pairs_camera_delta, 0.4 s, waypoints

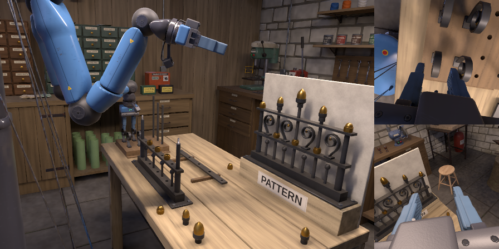R 95 -208 796, 94 34 -3, -12 24 -96, 54. L -319 12 1579, -11 91 39, 89 -9 45, 40. Base. Camera 573, 3 -97 -25

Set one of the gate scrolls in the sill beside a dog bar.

R: position x=+0 y=+0 z=+0 | L: position x=-1 y=+37 z=+10 rotation rx=+0.7 ry=+0.1 rz=-0.2 | base forward=+0 left=+0 turn_left=+0.0
